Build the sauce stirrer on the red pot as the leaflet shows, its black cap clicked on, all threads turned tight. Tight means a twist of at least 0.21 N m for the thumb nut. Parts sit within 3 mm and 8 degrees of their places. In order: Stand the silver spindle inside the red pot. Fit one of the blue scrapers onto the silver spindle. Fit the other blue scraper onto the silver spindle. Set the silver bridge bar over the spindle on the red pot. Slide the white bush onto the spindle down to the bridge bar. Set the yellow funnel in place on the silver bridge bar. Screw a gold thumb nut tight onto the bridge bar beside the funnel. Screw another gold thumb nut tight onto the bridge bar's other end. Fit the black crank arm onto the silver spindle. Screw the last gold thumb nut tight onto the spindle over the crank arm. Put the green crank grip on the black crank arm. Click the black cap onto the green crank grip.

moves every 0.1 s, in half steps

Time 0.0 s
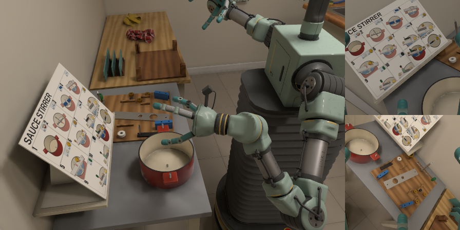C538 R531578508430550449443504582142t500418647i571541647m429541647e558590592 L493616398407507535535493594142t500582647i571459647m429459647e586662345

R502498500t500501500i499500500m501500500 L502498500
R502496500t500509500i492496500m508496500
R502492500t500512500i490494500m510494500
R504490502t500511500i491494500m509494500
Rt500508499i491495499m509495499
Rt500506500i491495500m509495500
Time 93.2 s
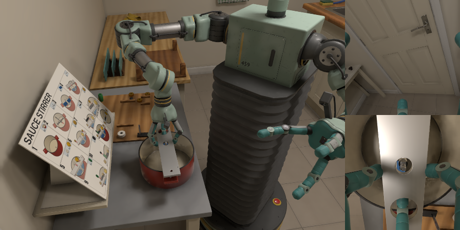C538 R489664424500599485407506536050t500464645i533521646m479512645e456588492 L559598337412507453453493588142t500582647i571459647m429459647e659644371

R500510504
R500510504
R500496502
hold
hold
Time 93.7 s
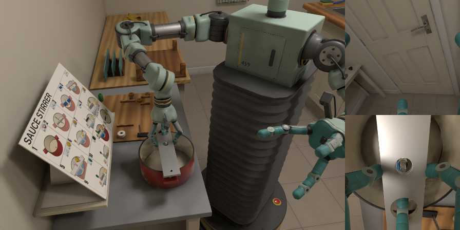C538 R489665424500599485407506536051t500464645i533521646m478513645e456589492 L559598337412507453453493588142t500582647i571459647m429459647e659644371

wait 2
R502496504
hold
R502492504
Rt501521493m505499498
hold
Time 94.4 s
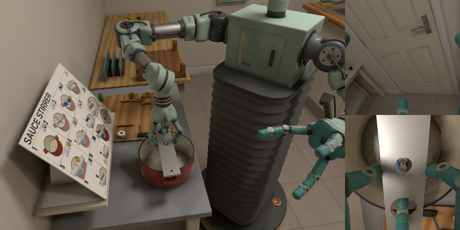C538 R489664424500599485407506536051t500464645i533521646m478513645e456589492 L559598337412507453453493588142t500582647i571459647m429459647e659644371

R502498504
R502502504
R502508504
R500510504
R500512504
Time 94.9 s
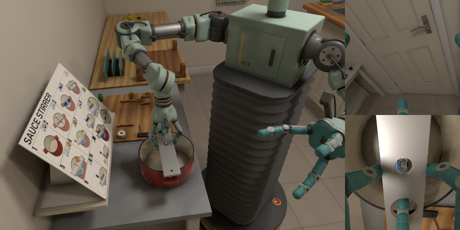C538 R489665424500599484407506535050t500464645i533521646m479513645e456589493 L559598337412507453453493588142t500582647i571459647m429459647e659644371

R500496502
hold
hold
hold
hold
hold
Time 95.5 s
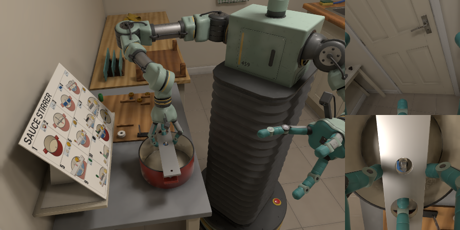C538 R489665424500599485407506536051t500464645i533521646m479513645e456589493 L559598337412507453453493588142t500582647i571459647m429459647e659644371

R502494504
R502492504500502500500
R502492502500506500500
R502494500500508500500
hold
R502496502
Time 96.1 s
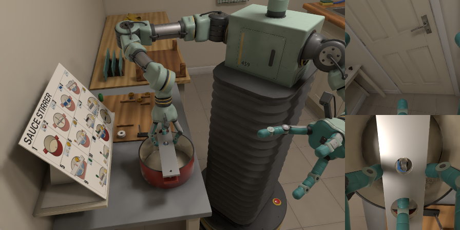C538 R490664424500599485408506539051t500464645i533521646m479514645e456589492 L559598337412507453453493588142t500582647i571459647m429459647e659644371

hold
Rt501521494m501499500
hold
hold
R500498504498500498500
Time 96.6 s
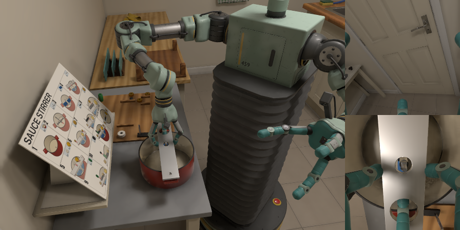C538 R490664424500599485408506539050t500464646i533520646m480513645e456589492 L559598337412507453453493588142t500582647i571459647m429459647e659644371

R500502504494500496500
R500506504492500497500
R500508504492500497500
R500506504492500497500
R500506504490500499500
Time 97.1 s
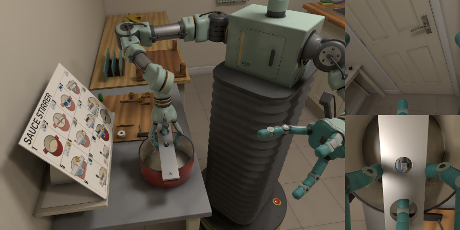C538 R490666424502598481408510539049t500464646i533521646m480513645e456591495 L559598337412507453453493588142t500582647i571459647m429459647e659644371

R500506504490500499500
R500508504492500499500t501520493i478478490m515490490
R500506504492500499500
R500506504t501520493i480475490m504497497
R502506504
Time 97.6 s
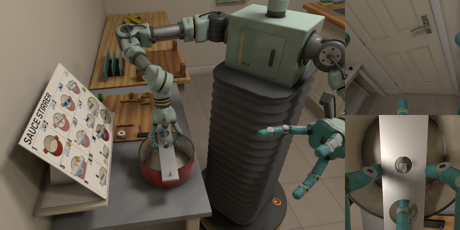C538 R489668424503597475408513538047t500464646i533521646m484510643e455594499 L559598337412507453453493588142t500582647i571459647m429459647e659644371

R502506502498500500500
R502506502
R500508502
R500508504
R500508504
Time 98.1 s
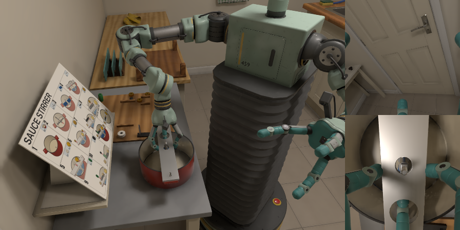C538 R490670424503597474408513538048t500464646i533521646m482511643e455596499 L559598337412507453453493588142t500582647i571459647m429459647e659644371

hold
hold
hold
Rt501515495i482484493m504499498
R500498502504500500500t500505499i495493499m501500500
R500498500510500501500t500499500i501500500m499500500
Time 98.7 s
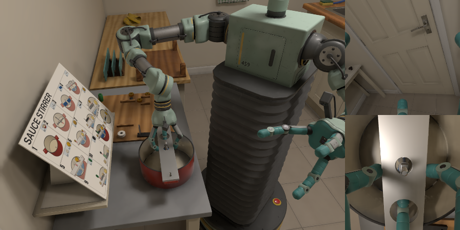C538 R490671424503597474408513538049t500464646i533521646m482512644e455596499 L559598337412507453453493588142t500582647i571459647m429459647e659644371

R500496500514500503500t500498500i502500500m498501500
R502494498520500503500t500497500i503501500m497501500
R500492498522500503500t500496500i503501500m497502500
R502490498526500502500t500491500i508503500m482510501
R500490498526500504500t500493501i506502501m479511501
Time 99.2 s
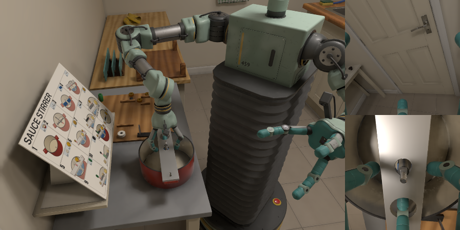C538 R489671424502599488408506539062t500457646i538523646m475515645e457593490 L559598337412507453453493588142t500582647i571459647m429459647e659644371

R500490500522500503500t500497501i503501501m483509501
R500494500516500503500i498499501m492504501
Rt500501500i498498500
R500498502504500502500
Rm501499500
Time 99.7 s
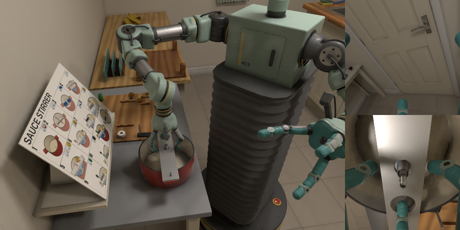C538 R489670423500600500408500540076t500454647i540523647m459524646e458590483 L559598337412507453453493588142t500582647i571459647m429459647e659644371

hold
hold
R502482504
R502466504
R500442502
R500428502t500504500i496498500m504498500
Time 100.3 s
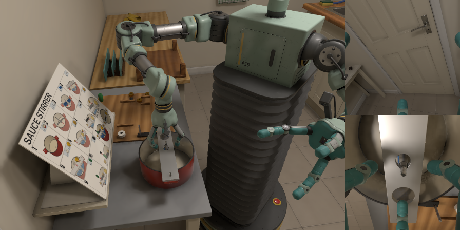C538 R489665424500600500408500539076t500454647i540523647m460523646e458587484 L559598337412507453453493588142t500582647i571459647m429459647e659644371

R498420502t500512500i489494500m510494500
R498420506500500504500t500512500m510494500
R493428512501498510500t500507500i494497500m507496500
R487440519499494516500t500506498i492496498m508496498
R478454528500492526500t500503500i497498500m503499500
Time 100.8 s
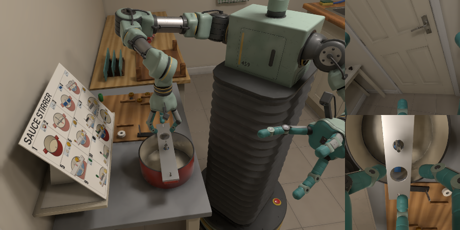C538 R488649425495600500408495538051t500467646i529517646m471517646e459575486 L559598337412507453453493588142t500582647i571459647m429459647e659644371

R470466534498488532500t500506498i493496498m506497498
R467476540499488540500t500512497i486492495m514492495
R463482543499486542500t500502500i497498500m503498500
R463484543501486544500t500496502i505503502m496502502
R461484543503486544500
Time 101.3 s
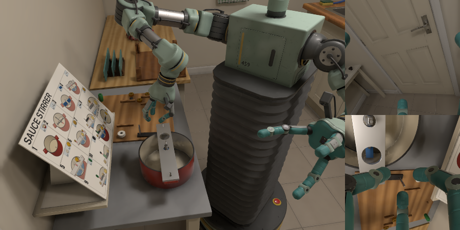C538 R479644434464593497410466529039t500471646i523514646m476514646e460566489 L559598337412507453453493588142t500582647i571459647m429459647e659644371

R461488545505486544500t500496501
R461492545505486542500
R459500547506486534500
R457508547508484526500
R451522549511484515500
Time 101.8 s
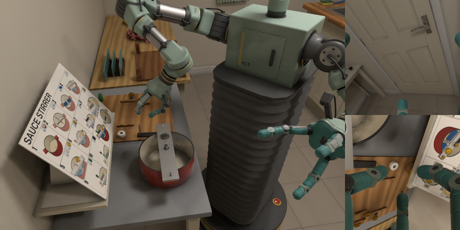C538 R469643443441581495420443517046t500469647i527516646m473515646e462559489 L559598337412507453453493588142t500582647i571459647m429459647e659644371

R449534549512484507500
R447546552516482497500
R446556556517480489500
R444566558517478479500e471564612
R442576560516478471500e474588628
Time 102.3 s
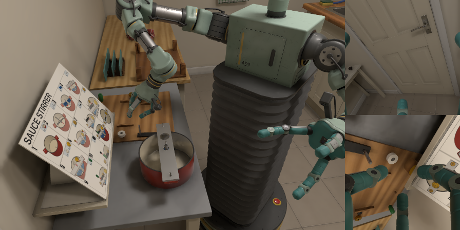C538 R457655454447585497415447498046t500469647i527516646m473515646e458566504 L559598337412507453453493588142t500582647i571459647m429459647e659644371

R442582560516476467500e482596629
R442584558516474465500e495586607
R447588550516472465500e501582578
R458590539514474465500e501568550
R475582524510478471500
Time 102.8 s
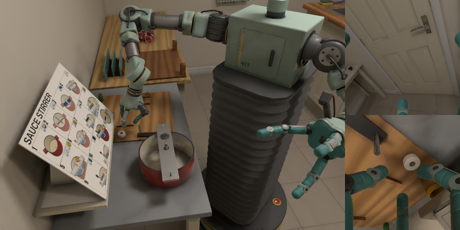C538 R446675465472596500407473476046t500469647i527516646m473515646e456585526 L558598337412507453453493588142t500582647i571459647m429459647e659644371

R489564511507482478500
R498538502
R502516500502494494500
hold
hold
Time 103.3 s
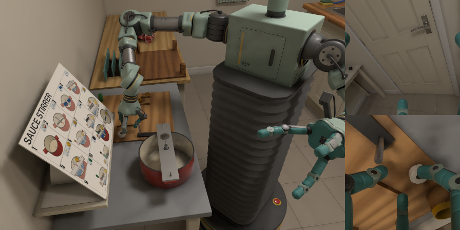C538 R446682466480598501407481469046t500469647i527516646m473515646e456589526 L559598337412507453453493588142t500582647i571459647m429459647e659644371

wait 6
R502498500
R500502498
R500504496
R498506496
R496508496
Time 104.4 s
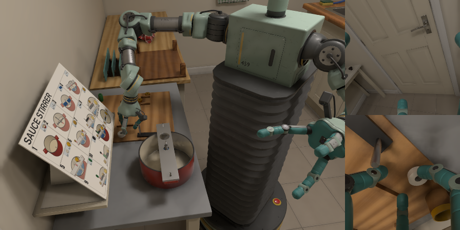C538 R445683465480598501407481469046t500469647i527516646m473515646e456589525 L558598337412507453453493588142t500582647i571459647m429459647e659644371

R496508498
R496510498
R496508498
R496508498
R496508496
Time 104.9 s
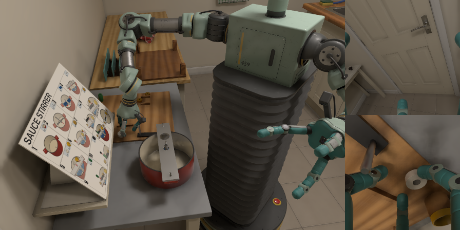C538 R444686464480598501407481469046t500469647i527516646m473515646e455591523 L558598337412507453453493588142t500582647i571459647m429459647e659644371

R496508496
R496508496
R496508498
R496508498
R498506498
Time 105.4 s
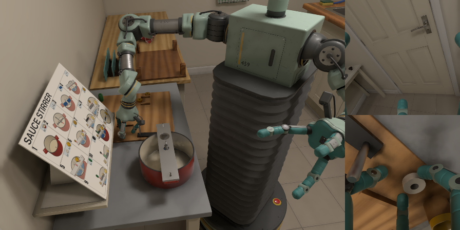C538 R443688463480598501407481469046t500469647i527516646m473515646e455592522 L558598337412507453453493588142t500582647i571459647m429459647e659644371

hold
hold
hold
Rt500504500i497498500m503498500
Rt500505500i496498500
R500498502t500505500i496498500m504498500
